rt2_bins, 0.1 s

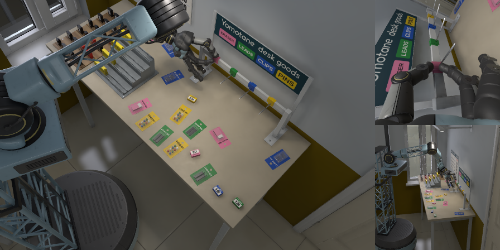R 801 195 1036, 72 -63 -30, -38 1 -93, 11, tips 0 -21 175, 30 102 173, 0 13 176, -30 102 173. Base. Camera 303 -620 2087, 23 45 -86, 92 -39 4

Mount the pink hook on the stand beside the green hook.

0 128 128 128 128 128 128 255 128 130 128 128 125 130 128 127 128 128 125 130 128 128 128
